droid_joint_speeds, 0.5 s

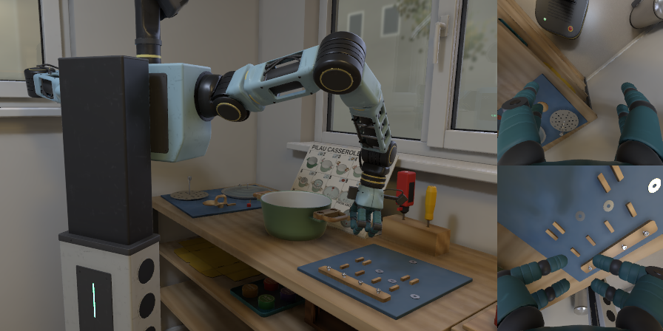R joints 46 116 -86 110 -75 54 -32, 224 -521 103, -5 14 -99, -94 -34 0, 28, tips 19 -22 109, 19 22 109, -19 22 109, -19 -21 109. L joints 135 80 -124 132 -78 93 158, 349 286 289, -1 0 -100, -30 95 0, 112, tips 19 66 131, 19 -66 131, -19 -66 131, -19 66 131. Torso joints 742. Base. Camera -799 -678 446, 89 42 -16, 42 -91 1

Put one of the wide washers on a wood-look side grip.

[0.21, -0.05, -0.64, -0.58, 0.29, -0.39, -1.19, 0.74, 0.000, 0.000, 0.000, 0.000, 0.000, 0.000, 0.000, 0.000, 0.000, 0.000, 0.000, 0.000, 0.00, 0.00, 0.00, 0.00, 0.00, 0.00, 0.00, 0.00, 0.000, 0.000, 0.000, 0.000, 0.000, 0.000, 0.000, 0.000, 0.000, 0.000, 0.000, 0.000, 0.000, 0.000, 0.000, 0.000]
